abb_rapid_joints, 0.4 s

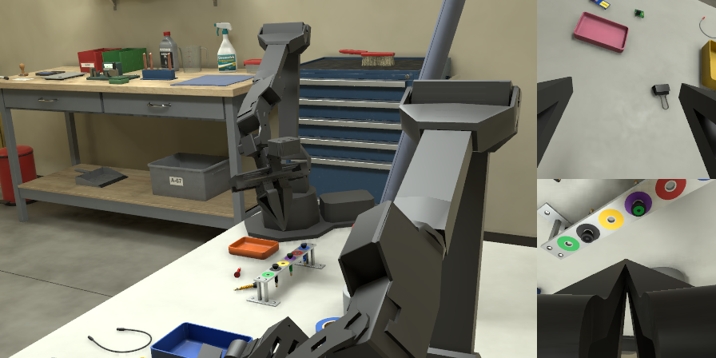R joints 66 -18 136 29 44 -63, 119 -168 115, -17 46 -87, -93 -36 -1, 0. L joints -57 -23 135 56 82 85, 308 546 199, 64 -52 -57, -47 -85 24, 66. Camera 289 1048 551, -12 -95 -27, -99 14 -6
T_ROB_R: MoveAbsJ [65.9,-18.2,135.9,29.1,44.3,-63.3], vmax, fine, tool0;
T_ROB_R: g_MoveTo 0.0;
T_ROB_L: MoveAbsJ [-57.0,-22.9,135.0,55.8,82.2,85.1], vmax, fine, tool0;
T_ROB_L: g_MoveTo 66.0;

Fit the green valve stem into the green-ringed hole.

T_ROB_R: MoveAbsJ [65.6,-18.7,136.8,29.5,44.2,-64.0], vmax, fine, tool0;
T_ROB_R: g_MoveTo 32.0;
